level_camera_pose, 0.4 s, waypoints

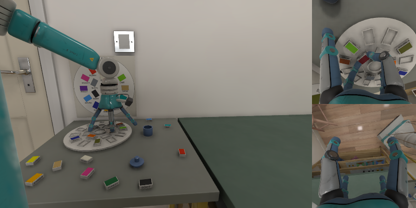R 512 -11 -248, 0 100 0, -66 0 75, 126, tips 0 -73 123, 72 0 123, 0 72 123, -72 0 123. L -163 218 498, 0 100 0, 27 0 -96, 22, tips 0 17 123, 85 0 117, 0 -18 123, -75 0 122. Base. Head 49 15. Camera 244, 0 25 97, 100 0 0
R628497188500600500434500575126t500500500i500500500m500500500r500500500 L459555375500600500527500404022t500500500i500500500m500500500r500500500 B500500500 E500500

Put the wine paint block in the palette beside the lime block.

L459555375500600500527500404007t500498499i501500500m500504499
